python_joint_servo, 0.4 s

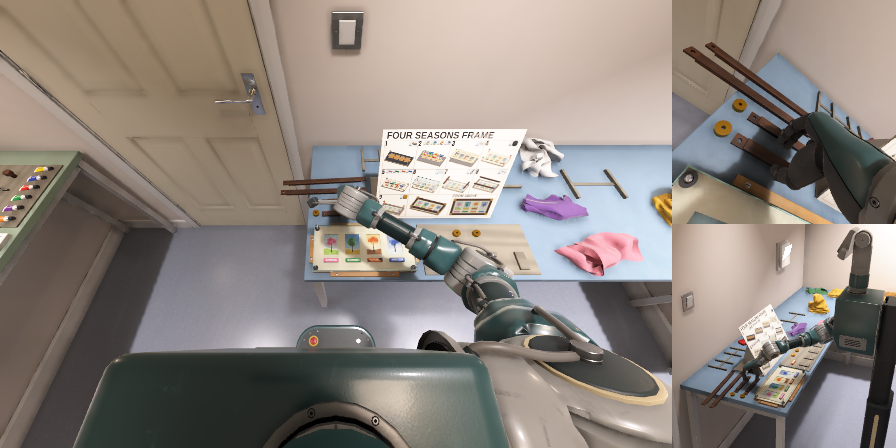R joints 33 25 -61 93 8 -69 61, 540 -26 817, 0 0 -100, 100 0 0, 32, tips 15 23 125, 24 70 125, 7 70 125, -10 40 66, -22 40 60. Torso joints 792. Base. Head 0 62. Camera 118 -3 1494, 47 0 -88, 0 -100 0
arm.servo_j([0.568, 0.435, -1.072, 1.625, 0.133, -1.209, 1.071])
arm.gripper.move(0.032)
arm.move_thumb(0.015, 0.023, 0.125)
arm.move_index(0.024, 0.070, 0.125)
arm.move_middle(0.007, 0.070, 0.125)
arm.move_ring(-0.010, 0.040, 0.066)
arm.move_little(-0.022, 0.040, 0.060)
torso.move(0.792)
base.move(0.000, 0.000, 0.000)
head.move(0.001, 1.081)

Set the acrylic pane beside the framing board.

arm.servo_j([0.592, 0.465, -1.042, 1.739, 0.180, -1.306, 1.041])
arm.gripper.move(0.019)
arm.move_thumb(0.015, 0.031, 0.124)
arm.move_index(0.024, 0.064, 0.125)
arm.move_middle(0.007, 0.065, 0.125)
arm.move_little(-0.022, 0.040, 0.059)
